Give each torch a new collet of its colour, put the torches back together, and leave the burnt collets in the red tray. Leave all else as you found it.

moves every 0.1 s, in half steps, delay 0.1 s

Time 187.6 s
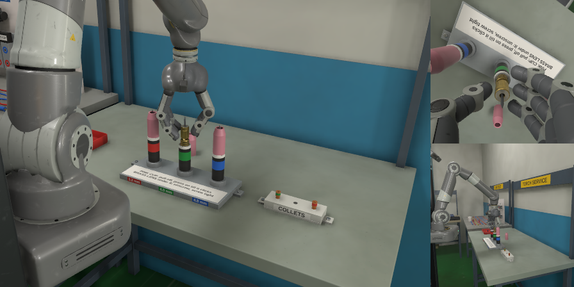C525 R485605505500600500401500510031t500472676i530522678m500526679r470522678e446480433

R502500499500602500500
R500500500500600500500r500501500
R500500500500600500500
R500500500500600500500
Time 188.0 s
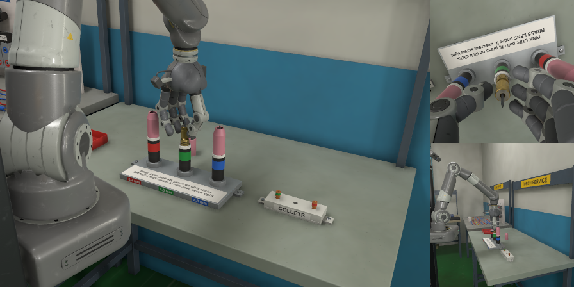C525 R485605505500600500444500583028t500474676i530524678m500525678r470524678e444480434

R500500500500600500500e485502510
R500500500500600500500
R498500501500600500500
R502500499500600500500
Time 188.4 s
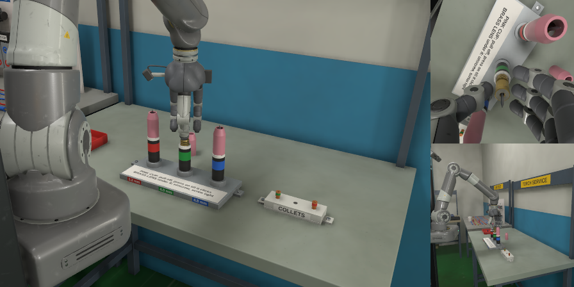C525 R485605505500600500517500599027t500474676i530524678m500525678r470524678e441480436

R500500500500600500500
R499500498500600500500
R500500500500600500500
R500500500500602500500e480506513
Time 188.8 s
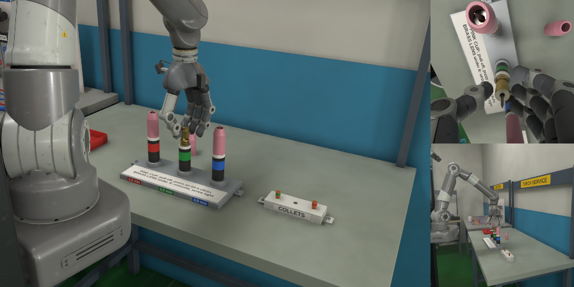C525 R485605505500600500581500559027t500474676i530524678m500525678r470524678e439481437

R500500500500604500500
R500500500500604500500
R502500499500604500500
R500500500500606500500
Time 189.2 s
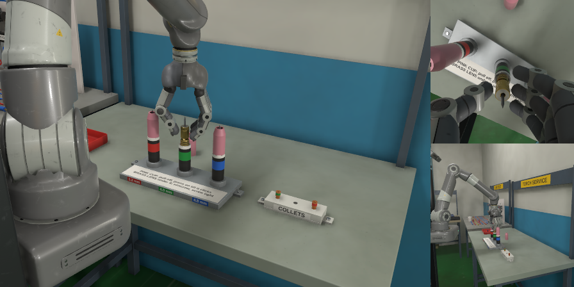C525 R485605505500600500599500483027t500474676i530524678m500525678r470524678e434482439

R498500501500608500500e468510520
R500500500500610500500
R500500500498610501500
R500500500498610501500
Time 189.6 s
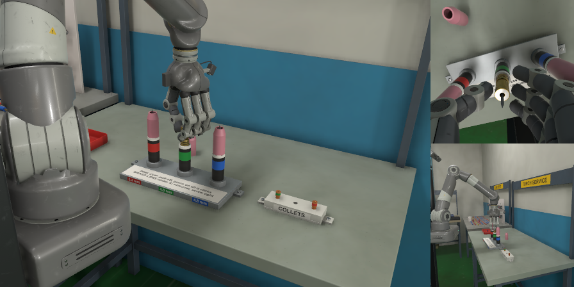C525 R485605505500600500553500415027t500474676i530524678m500525678r470524678e427484444

R500500500499610498500
R500500500499608498500
R500500500500610500500e440538540
R500500500500580500500
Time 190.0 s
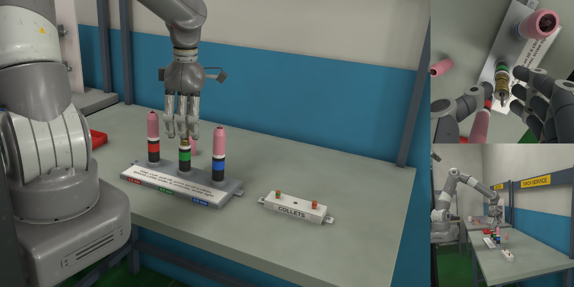C525 R485605505500600500472500404027t500474676i530524678m500525678r470524678e415491452

R500500500500534500500
R502500499
hold
Rm500499500r500499500
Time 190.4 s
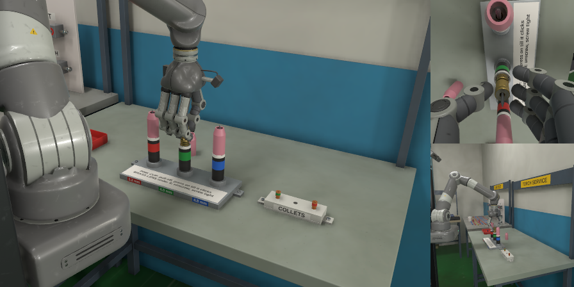C525 R485605505500600500448500415027t500474676i530524678m500525678r470524678e413493453

Rt500509500i500491500m500490500r500491500
Rt500504499i500498500m500497499r500498500
R501500502t500516494i500492497m500491497r500492497
R501500502500498500500t500499500i500495500m500499500r500495500
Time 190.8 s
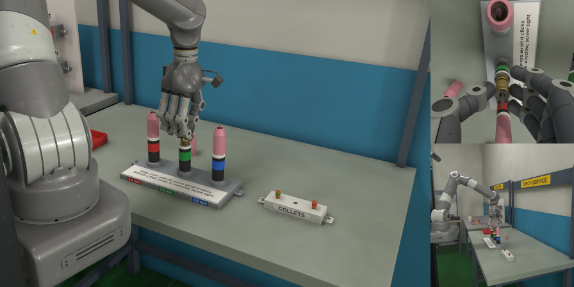C525 R485605505500600500448500414019t500478676i530519678m500520678r470519678e413493454

R502500503t500498501i500497501m500500501r500497501
R502500503500498500500i500498501r500498501
R502502503500490500500t500509497i500498499m500493498r500497499
R500500503500478500500t500522490i500491495m500485494r500490495
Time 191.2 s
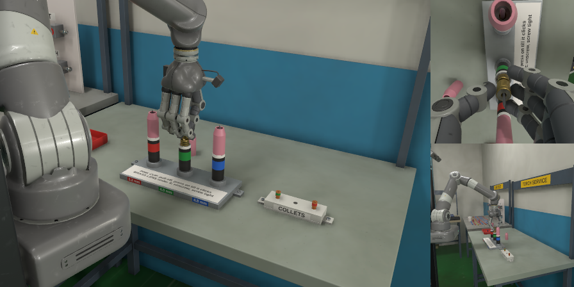C525 R485605505500600500450500413021t500478676i530515678m500522679r470515678e414493454

R500500503500450500500t500533482i500485492m500478491r500484492
R498500501500416500500i500486494m500477491
R496498498502396499500t500528485m500474490r500492497
R495498494503390500500m500471490
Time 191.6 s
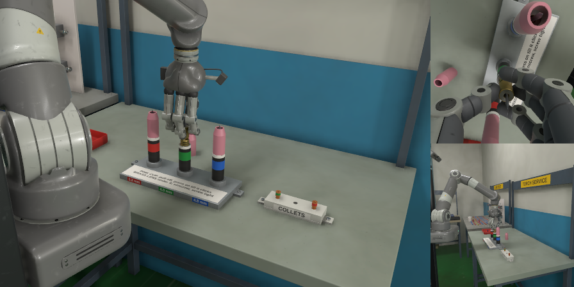C525 R485606506500600499496499400015t500486673i530501671m500524679r470500671e421488449

R497498492501388502500i500498500m500471489r500498500
R498498494500388500500m500470489
R499498493503388500500
R499498493501390502500
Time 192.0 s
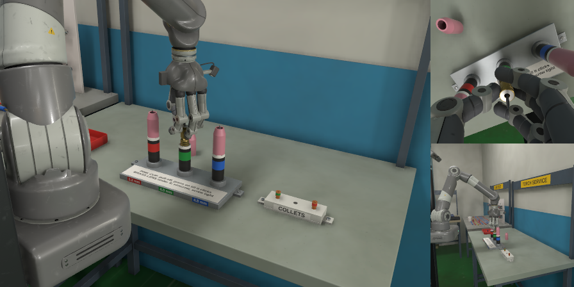C525 R484606506500600499565499424015t500487673i530498670m500525679r470498670e429484444

R502498493501390502500
R502498493501392502500t500525487i500500501r500500501
R503498495501394502500
R505498496501398502500t500524488m500470489
